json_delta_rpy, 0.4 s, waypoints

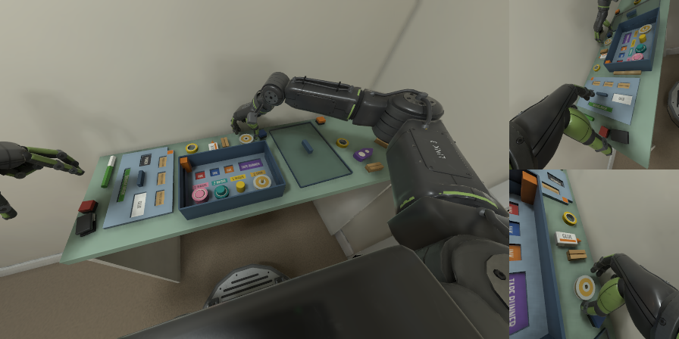R 586 -123 843, 8 -8 -99, 70 72 0, 62, tips 15 8 125, 24 85 126, 6 85 126, -10 40 66, -22 39 60. L 381 340 966, 0 0 -100, -72 70 0, 96, tips 15 12 123, 24 -105 124, 6 -106 125, -10 -40 66, -21 -39 60. Base. Head -15 52. Camera 94 -19 1261, 60 -17 -79, -27 -96 0

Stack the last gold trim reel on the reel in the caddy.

{"right": {"position": {"x": 4.9, "y": 1.1, "z": -26.0}, "rotation": {"roll": 0.0, "pitch": 0.1, "yaw": 0.0}, "grip": 0.55, "thumb": {"thumb_x": 0.0, "thumb_y": 5.0, "thumb_z": 0.0}, "index": {"index_x": 0.0, "index_y": -4.0, "index_z": 0.0}, "middle": {"middle_x": 0.0, "middle_y": -5.0, "middle_z": 0.0}, "ring": {"ring_x": -0.1, "ring_y": 0.1, "ring_z": -0.7}, "little": {"little_x": 0.3, "little_y": -0.1, "little_z": 0.0}}, "left": {"position": {"x": 0.1, "y": -0.1, "z": -0.1}, "thumb": {"thumb_x": 0.0, "thumb_y": -0.3, "thumb_z": 0.1}, "index": {"index_x": 0.1, "index_y": 0.0, "index_z": 0.0}, "middle": {"middle_x": 0.1, "middle_y": 0.0, "middle_z": 0.0}, "ring": {"ring_x": 0.0, "ring_y": -0.2, "ring_z": 0.0}, "little": {"little_x": -0.4, "little_y": -0.1, "little_z": 0.2}}, "base": {"forward": 0.0, "left": -0.1, "turn_left": 0.0}}
